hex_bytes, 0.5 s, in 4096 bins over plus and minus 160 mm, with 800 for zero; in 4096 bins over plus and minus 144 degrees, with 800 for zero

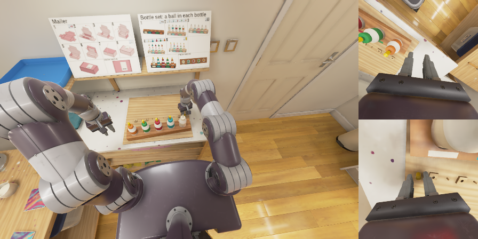R 43 766 549, 1 100 -1, -90 0 -43, 28. L -378 582 303, 0 100 1, -84 1 -53, 28. Base. Camera 806, 0 84 54, 100 0 0

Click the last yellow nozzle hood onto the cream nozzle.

7FD80786F800800800B43800800800800800800B4D800800800
